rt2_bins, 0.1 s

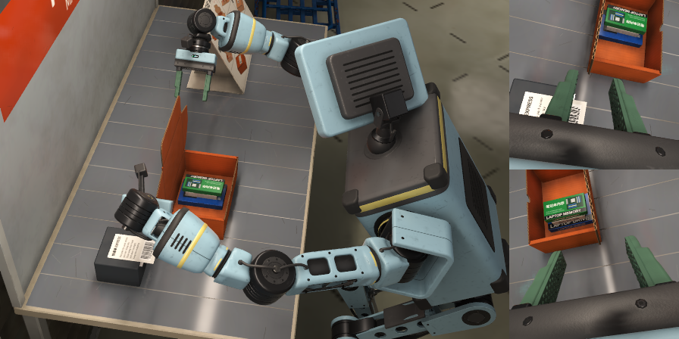R 672 -210 1007, 0 71 -71, 100 0 1, 68. L 671 212 1003, 1 -71 -71, -100 0 -1, 36. Base. Camera 358 1262 2213, 6 -71 -70, -99 -14 6

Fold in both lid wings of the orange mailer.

0 128 132 123 128 128 128 97 128 124 124 128 128 128 171 128 128 128
